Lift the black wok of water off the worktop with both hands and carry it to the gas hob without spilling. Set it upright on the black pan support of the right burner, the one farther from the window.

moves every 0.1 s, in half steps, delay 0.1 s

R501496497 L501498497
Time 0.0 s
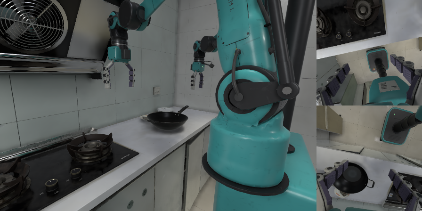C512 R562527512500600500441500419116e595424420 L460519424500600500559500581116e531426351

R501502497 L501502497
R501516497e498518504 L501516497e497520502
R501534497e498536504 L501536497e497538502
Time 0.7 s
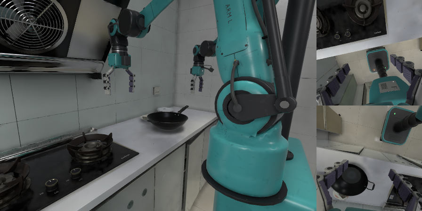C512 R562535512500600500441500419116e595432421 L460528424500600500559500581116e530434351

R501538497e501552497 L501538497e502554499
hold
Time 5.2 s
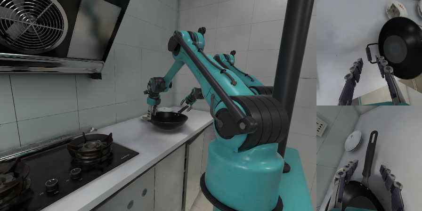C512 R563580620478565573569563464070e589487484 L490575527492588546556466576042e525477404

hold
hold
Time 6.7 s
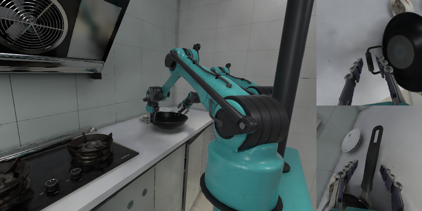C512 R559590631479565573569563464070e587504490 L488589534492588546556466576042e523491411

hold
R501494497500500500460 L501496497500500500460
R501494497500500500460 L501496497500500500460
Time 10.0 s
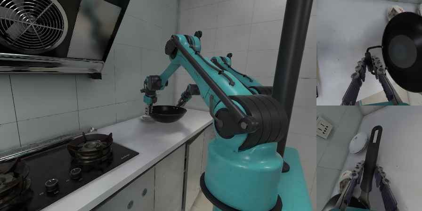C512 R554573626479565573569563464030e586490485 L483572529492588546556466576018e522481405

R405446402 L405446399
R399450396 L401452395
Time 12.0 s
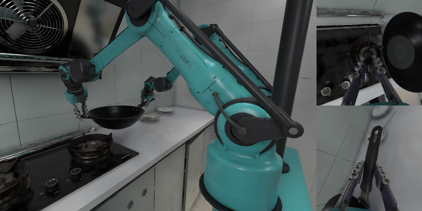C512 R471561544479564574569563465029e552463444 L400559447492588546556466576018e491466367

R397520393 L398518391
R399526396 L401526395
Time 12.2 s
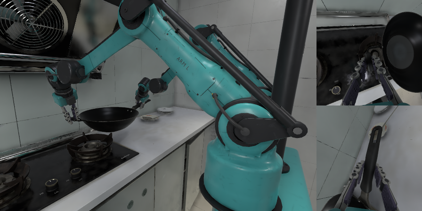C512 R463562536479564574569563465029e547464441 L392561439492588546556466576018e487469364

R409536404 L410536403
R421542415 L421542415501500502500
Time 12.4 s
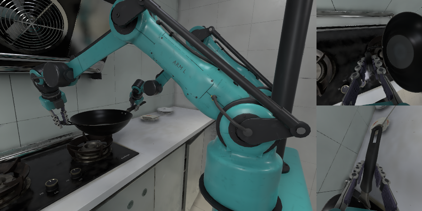C512 R455565529479564574569563465029e543467439 L384564431492588546556466576018e482473362

R441546436 L441544436
R460544455 L460542455
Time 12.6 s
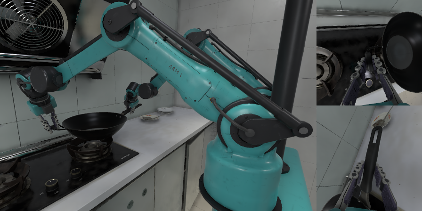C512 R449569523479564574569564465029e539471437 L378568425491588546556466575018e478477360

R478536473 L480534472
R491526486 L491526486
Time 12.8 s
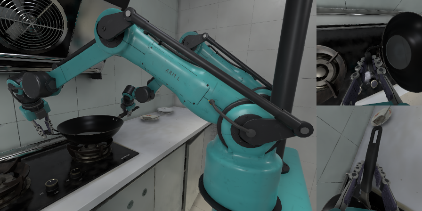C512 R446573520479564574569564465029e536473436 L376572423491588546556466576018e476480359

R499518491 L498516494
R501510494 L501508497
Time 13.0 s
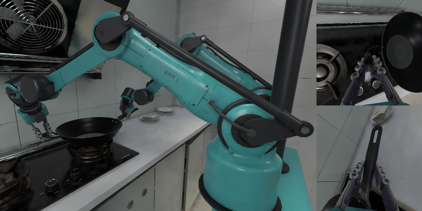C512 R446575520478564574569564465029e535475437 L375574422491588546556466576018e475481359

R502504496 L502502496
hold
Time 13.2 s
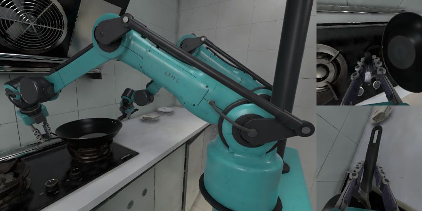C512 R446575519478564574569564465029e535475437 L375574422491588546556466576018e475481359

hold
hold
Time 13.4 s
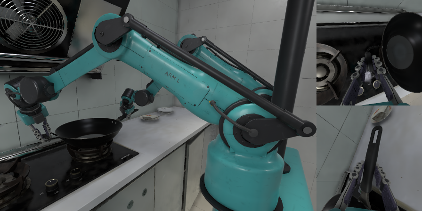C512 R446576519478564574569564465029e535475437 L375574422491588546556466576018e475482359

R501502502499500498540 L501504502500500500524
hold
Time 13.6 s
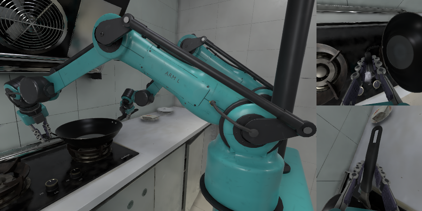C512 R446576519478564574569564465029e535475437 L375574422491588546556466576018e475482359

L501502502
R501500502
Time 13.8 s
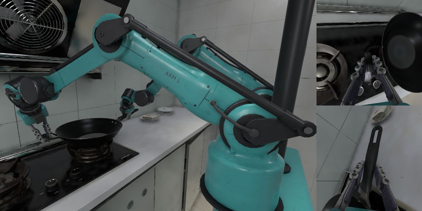C512 R446576519478564573569563465041e534476437 L375575422491588546556466576032e475482359

hold
L504492500
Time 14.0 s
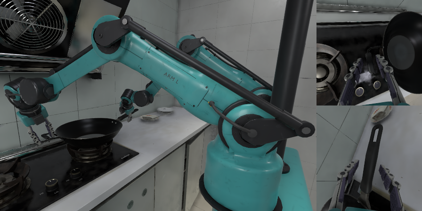C512 R446576519479565573569563465070e534476437 L375575422491588546556466576042e475482359

hold
R503494498 L502492499
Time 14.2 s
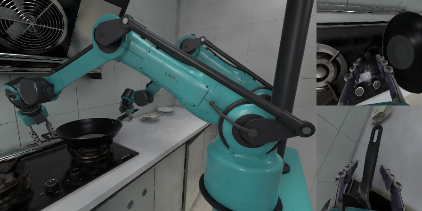C512 R446576519478565573569563465070e534475437 L375575422491588546556466576042e475482359

R505486490 L503482493
R510474475 L507466484
